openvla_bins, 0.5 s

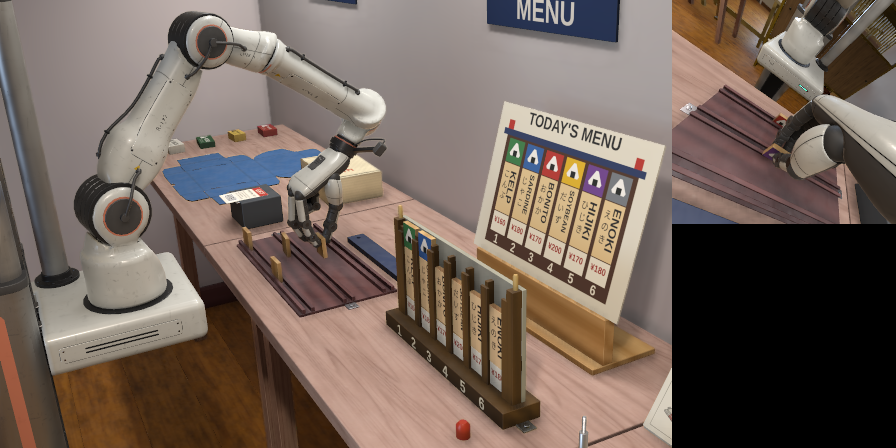R -37 28 1774, 8 93 36, -93 20 -32, 5, tips 21 53 176, 34 79 178, 9 79 178, -14 58 83, -30 58 75. Base. Camera 732, -8 -93 -36

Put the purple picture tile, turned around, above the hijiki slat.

138 105 72 124 62 103 0 128 128 128 128 128 128 128 128 128 128 129 127 128 128 127 128 128 128
